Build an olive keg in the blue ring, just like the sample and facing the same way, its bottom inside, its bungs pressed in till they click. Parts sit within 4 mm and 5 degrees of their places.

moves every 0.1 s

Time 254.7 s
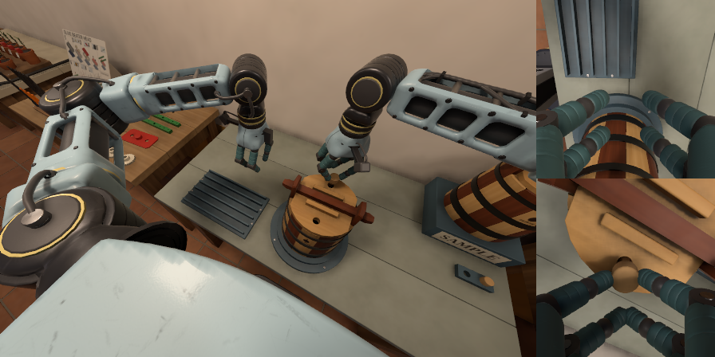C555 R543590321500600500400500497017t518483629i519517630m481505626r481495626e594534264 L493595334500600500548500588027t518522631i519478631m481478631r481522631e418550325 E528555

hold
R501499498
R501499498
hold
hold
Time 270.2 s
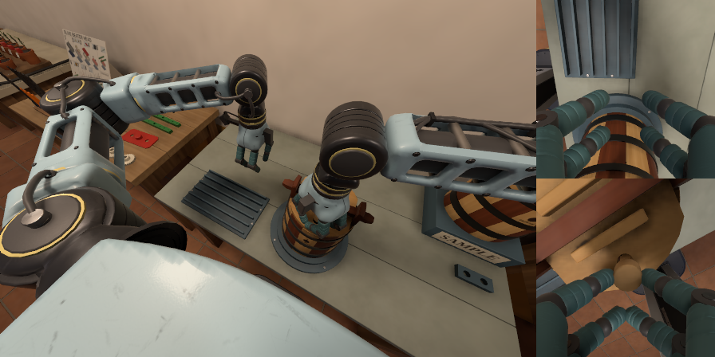C555 R526590289501600500551499414019t519484631i519520631m481507628r481493628e596531261 L493595334500600500548500588027t518522631i519478631m481478631r481522631e418550325 E528555

hold
Rm500499499
Rt500507498i500489497r500501500
R500502499t500505498i500491498m500502501r500498501
R501506499t500504498i500492498m500503501r500497501
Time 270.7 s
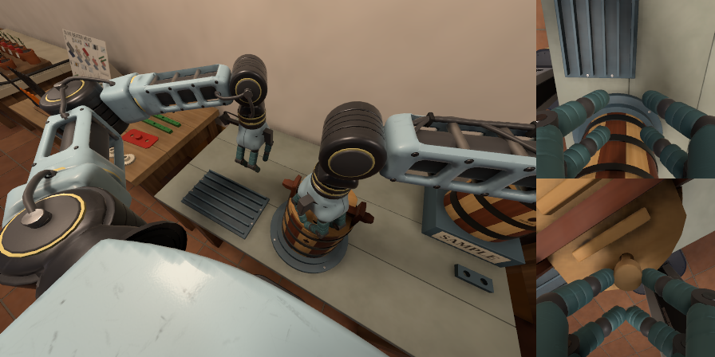C555 R525590289500600500552500414020t519484631i519520631m481507628r481493628e596531262 L493595334500600500548500588027t518522631i519478631m481478631r481522631e418550325 E528555

R502509500500499500500t500503499i500493498m500504502r500496501
R502511500i500494498
R501510499t500506498i500489496m500498499r500501499
R501510499t500508497i500486496m500494498r500506498
R500508498t500509497
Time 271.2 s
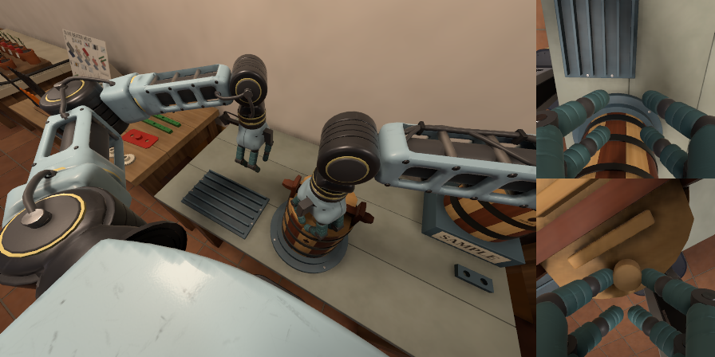C555 R526594290500600500552500415019t519484631i519520631m481508628r481491628e596533262 L493595334500600500548500588027t518522631i519478631m481478631r481522631e418550325 E528555

Rt500509497i500485495m500494498r500506498
Rm500496498
Ri500486496m500497499r500503499
Rt500507497i500488496m500499499r500501499
Rt500507498r500501500
Ri500489497
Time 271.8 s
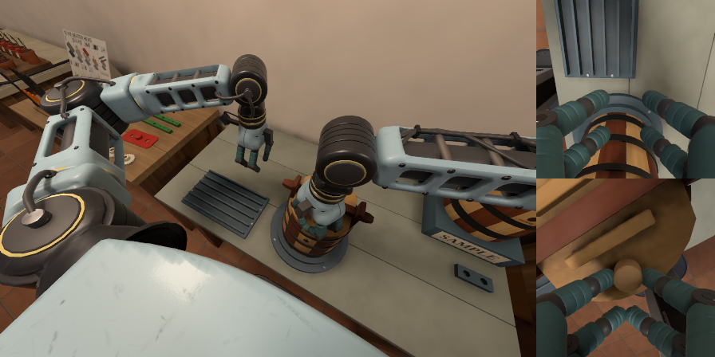C555 R526595290501600500552500415019t519484631i519520631m481507628r481493628e596534262 L493595334500600500548500588027t518522631i519478631m481478631r481522631e418550325 E528555

Rt500503500i500494499m500499500r500501500
Rt500501500i500500501r500501500
Rt500498500i500502500m500502500r500498500
Rt500496500i500504500m500504500r500496500
Rt500493500i500506499m500511501r500489501
Ri500506499m500512502r500488502
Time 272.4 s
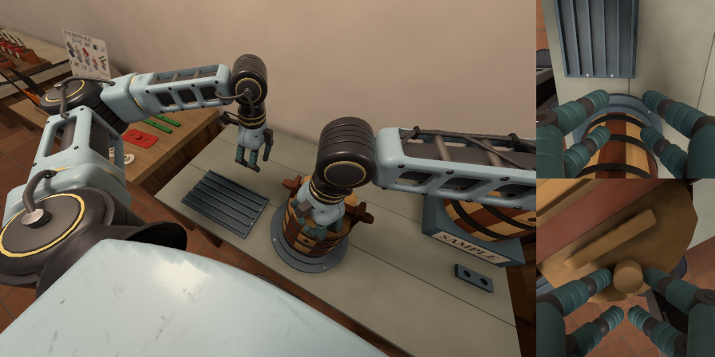C555 R526595290501600500552500415028t519480631i519524631m481511628r481489628e596534262 L493595334500600500548500588027t518522631i519478631m481478631r481522631e418550325 E528555

Ri500501500m500511502r500489502
Rt500499500i500498500m500508502r500492502
R501496499
R502490498
R502485498
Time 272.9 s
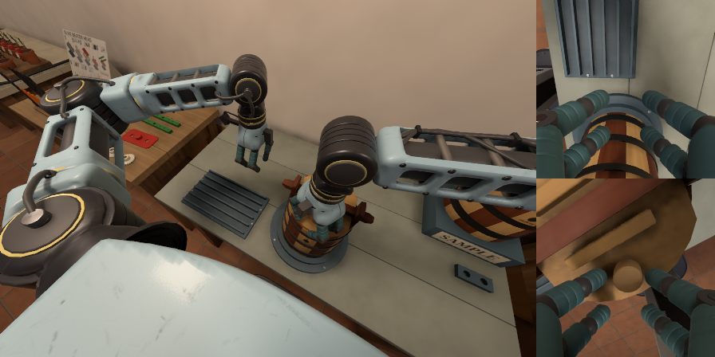C555 R526595290500600500552500415032t519476631i519524631m481522631r481478631e596533262 L493595334500600500548500588027t518522631i519478631m481478631r481522631e418550325 E528555

R502482498500500501500r500499500e502490495
R502484498e502490495
R502489498e502494496
R501494498
hold
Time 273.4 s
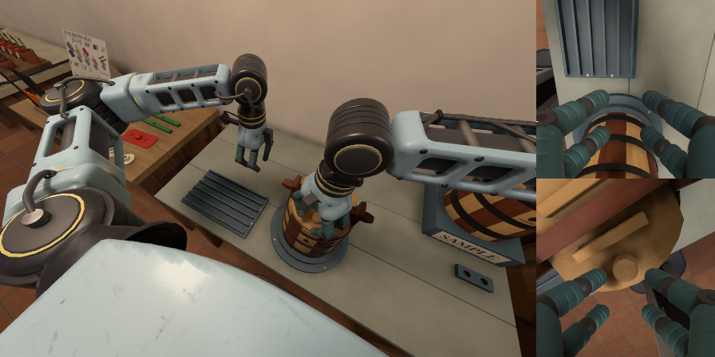C555 R526589289500600500552500415031t519476631i519524631m481523631r481477631e597530260 L493595334500600500548500588027t518522631i519478631m481478631r481522631e418550325 E528555

hold
hold
Rt500512500i500488500m500489500r500512500
hold
Rt500506500i500494500m500495500r500506500
Rt500510496i500484494m500484494r500516494
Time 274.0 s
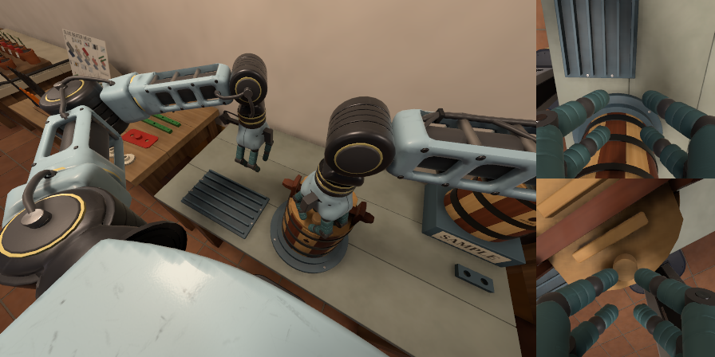C555 R526589289500600500552500415012t519487631i519515631m481514631r481486631e597530260 L493595334500600500548500588027t518522631i519478631m481478631r481522631e418550325 E528555

Rt500502500i500497500m500497500r500502500
Rt500510496i500485494m500485494r500515494
Rt500516492i500477487m500477487r500523487
Rt500497501i500504502m500504502r500496502
R501501499
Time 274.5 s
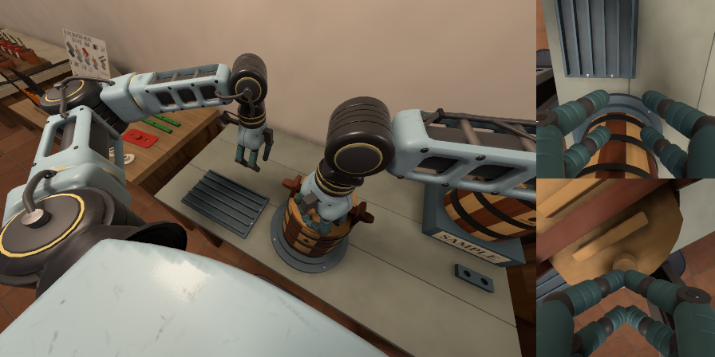C555 R526589289500600500552500415000t519493629i519505628m481506628r481494629e597530260 L493595334500600500548500588027t518522631i519478631m481478631r481522631e418550325 E528555

R501504499m500507502
R501507499m500504501r500496501
R500508499m500501501
R500508498r500499500
R500507498
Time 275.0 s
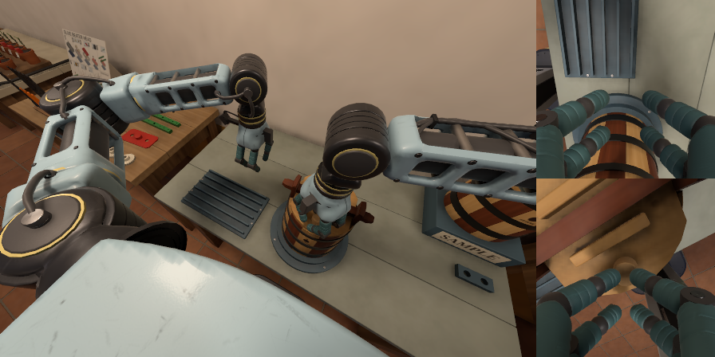C555 R526591289500600500552500415007t519488631i519512631m481512631r481488631e597531261 L493595334500600500548500588027t518522631i519478631m481478631r481522631e418550325 E528555

R500507498
hold
Rt500500501
Rt500501500i500495499m500494498r500504499
Rt500503499i500491497m500491496r500508497
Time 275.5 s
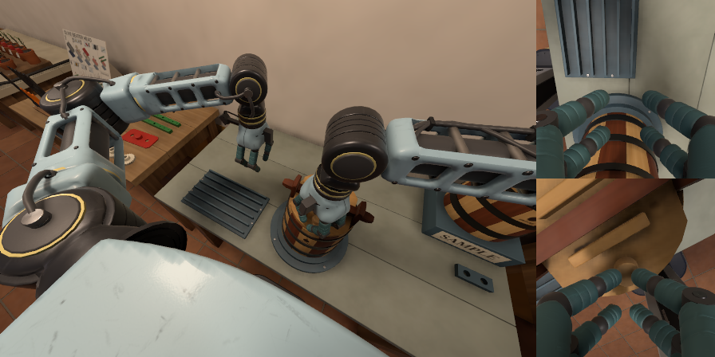C555 R526591290500600500552500415007t519489630i519513631m481511631r481489631e597532261 L493595334500600500548500588027t518522631i519478631m481478631r481522631e418550325 E528555

Rt500504498i500490496m500491496r500509496
Rt500505499i500489496m500493497r500508497
R500505498t500505499i500491497m500494497r500507497
R501507498i500493497m500493496r500508496
R501509497i500495498m500494497r500507497
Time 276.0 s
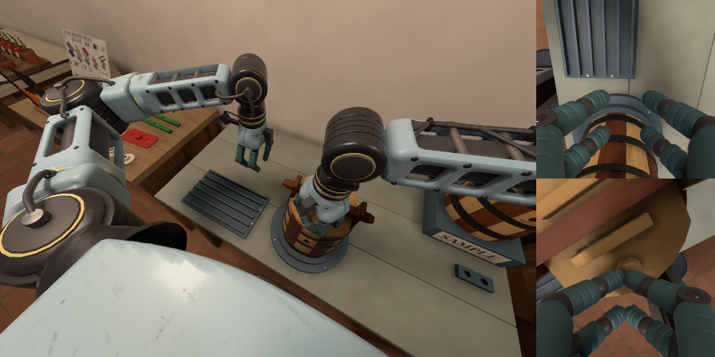C555 R526592290500600501552501415000t519492629i519505628m481505629r481493629e597532261 L493595334500600500548500588027t518522631i519478631m481478631r481522631e418550325 E528555

R501511497t500502500i500498500m500497499r500504499
R500511497t500501500i500501501r500502500
Rt500500501i500503502m500499500r500501500
Ri500504502m500499500r500499500
Rt500499501i500505502m500500501
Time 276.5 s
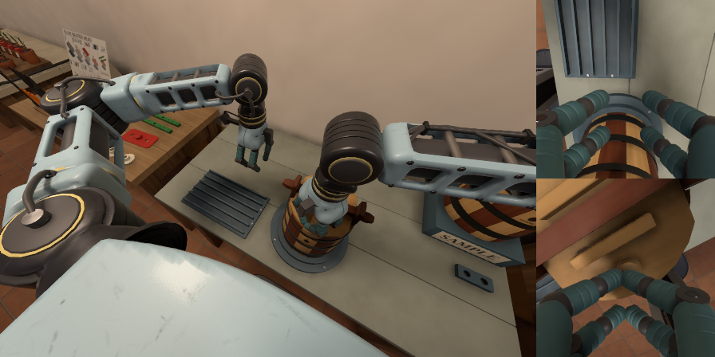C555 R526593290500600501552501415000t519491629i519504628m481506629r481493630e597532261 L493595334500600500548500588027t518522631i519478631m481478631r481522631e418550325 E528555

Rr500499500
Rt500498501i500506503m500501500
Rm500501500
R501505497i500505503m500499500
R502500497t500501501i500502502m500496499r500504499
R502493497t500499501i500503502m500498499r500502499
R501483497t500494501i500509503m500506500r500495500
R501469497t500489501i500515503m500514501r500487501
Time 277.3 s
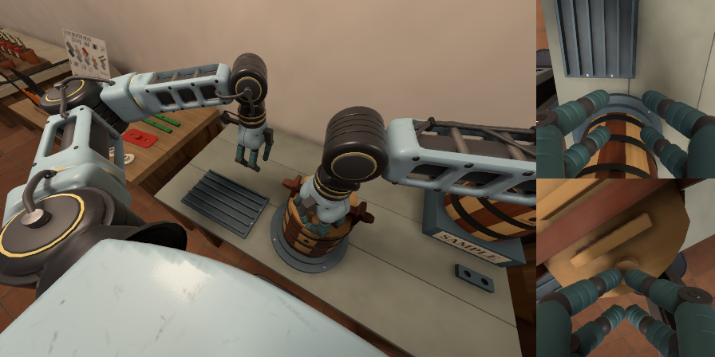C555 R526590289500600500552500415005t519488630i519509629m481508630r481490630e597532261 L493595334500600500548500588027t518522631i519478631m481478631r481522631e418550325 E528555

R500455498t500488501i500516502m500516501r500485501e499480494
R500446498r500489501e497476493
R500443499e496475493
R500449498e496479494
R501460498
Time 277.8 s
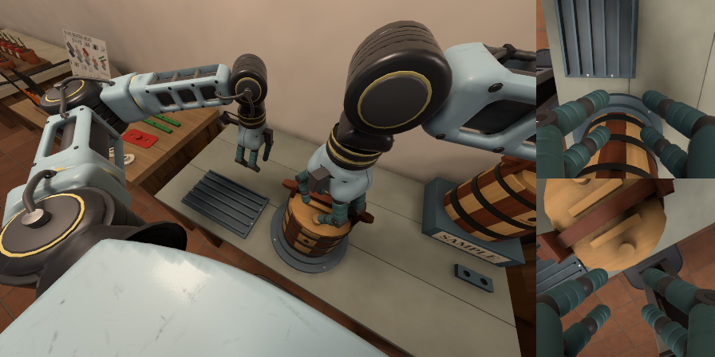C555 R526571289499600500552500415029t519477631i519523631m481523631r481478631e596524259 L493595334500600500548500588027t518522631i519478631m481478631r481522631e418550325 E528555

R501474498500500500500
hold
hold
hold
hold
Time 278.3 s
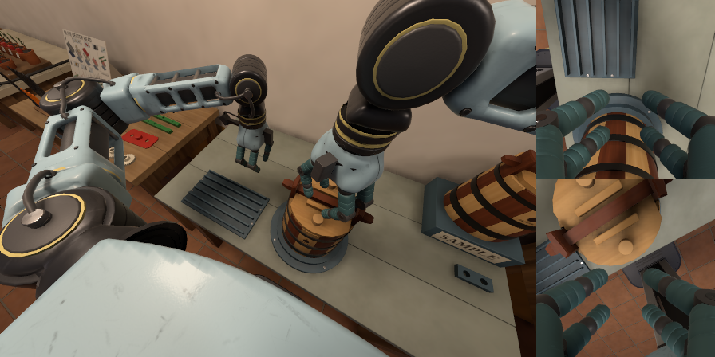C555 R526567289500600500552500415029t519477631i519523631m481523631r481477631e595522258 L493595334500600500548500588027t518522631i519478631m481478631r481522631e418550325 E528555

hold
hold
hold
hold
hold
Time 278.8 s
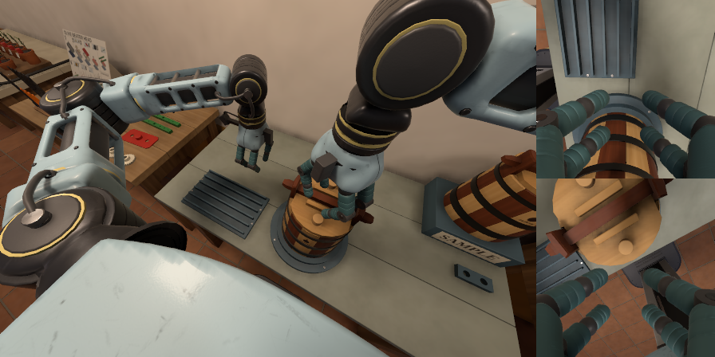C555 R526567289500600500552500415029t519477631i519523631m481523631r481477631e595522258 L493595334500600500548500588027t518522631i519478631m481478631r481522631e418550325 E528555

done
